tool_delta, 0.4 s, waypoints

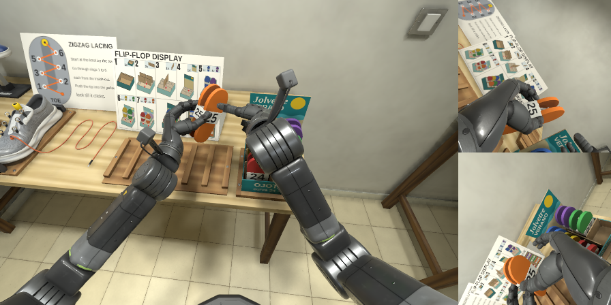R 20 326 438, -66 21 72, 71 48 52, 83, tips 15 -2 124, 24 96 126, 7 96 125, -10 40 66, -22 40 59. L -76 355 468, 76 -6 64, 65 -2 -76, 33, tips 14 -23 124, 23 -71 125, 6 -71 125, -10 -43 56, -22 -42 51. Base. Head 0 48. Camera 1464, 0 75 67, 100 0 0

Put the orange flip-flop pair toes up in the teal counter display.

R505500505505498502499t500500500i500500500m500500500r500500500l500500499 L503507507497504501485t501486497i499507499m500507498r500500500l501501500 B500500500
